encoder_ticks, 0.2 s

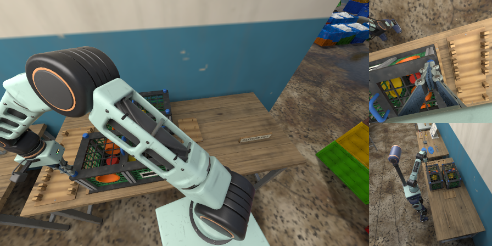R joints -41 47 21 81 -20 55 77, 370 473 236, 2 0 -100, 17 98 0, 0. Torso joints 448. Base. Head -20 50. Camera -9 107 820, 60 -22 -77, -34 -94 0
1580,2580,2289,2971,1826,2676,2928,0,448,0,0,2048,1820,2618

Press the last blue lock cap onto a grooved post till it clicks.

1596,2534,2294,3003,1839,2692,2916,40,447,0,0,2048,1821,2618
